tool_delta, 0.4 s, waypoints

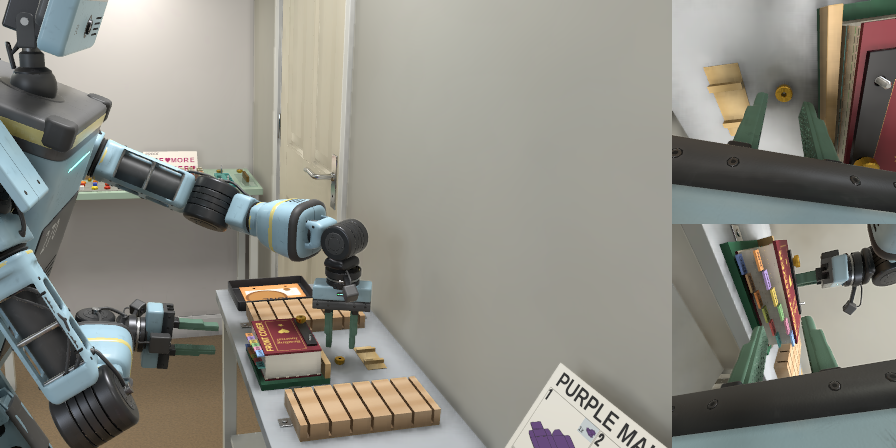R -213 592 1272, 95 14 27, 14 -99 5, 36. L 33 616 1333, 0 100 0, -100 0 8, 34. Base. Camera 665, 1 27 96, 100 -4 0

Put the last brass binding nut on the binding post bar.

L500500532500500500500 B500500500
